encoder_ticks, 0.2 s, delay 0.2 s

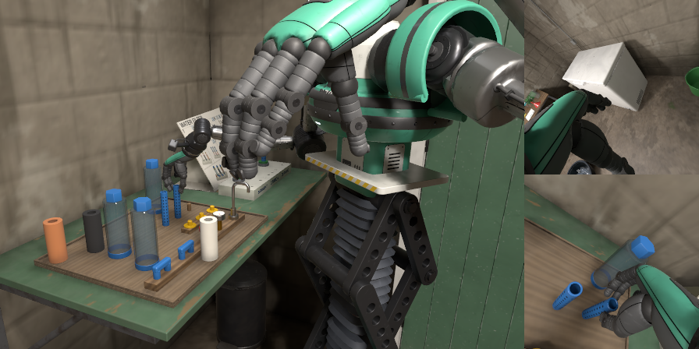R joints -24 21 27 117 3 -76 48, 306 -509 110, 0 0 -100, 51 -86 0, 23, tips 15 28 124, 24 67 125, 7 66 125, -10 40 66, -22 39 59. L joints 21 70 16 112 72 -96 15, 418 426 462, 0 0 -100, -100 0 0, 96, tips 15 12 123, 21 -106 124, 4 -106 125, -13 -107 122, -28 -104 102. Torso joints 433. Base. Camera 587 703 542, -41 -86 -30, -90 43 1
1771,2292,2361,3382,2078,1187,2589,23,15,28,124,24,67,125,7,66,125,-10,40,66,-22,39,59,2289,2842,2230,3317,2862,954,2218,96,15,12,123,21,-106,124,4,-106,125,-13,-107,122,-28,-104,102,433,0,0,2048

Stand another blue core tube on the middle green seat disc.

1771,2291,2361,3382,2078,1188,2589,13,15,32,124,24,60,125,7,60,125,-10,40,66,-21,39,60,2289,2842,2230,3317,2862,954,2218,96,15,12,123,21,-106,124,4,-106,125,-13,-107,122,-28,-104,102,433,0,0,2048
